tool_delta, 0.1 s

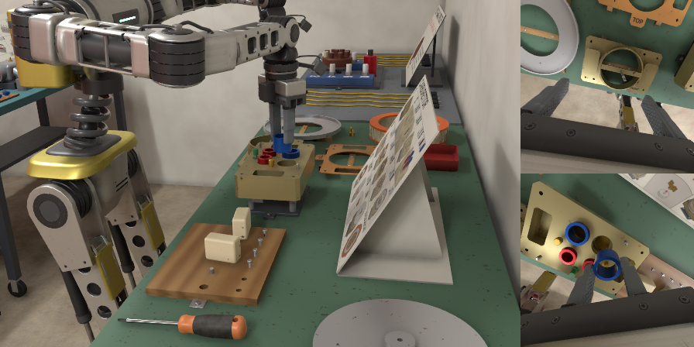R 33 360 1164, 0 100 0, 50 0 -86, 39. L 26 317 1524, 1 100 0, -22 0 -98, 110. Base. Camera 529, -1 36 93, 100 4 0

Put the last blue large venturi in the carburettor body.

R513494517500501497495 L500500500 B500500500
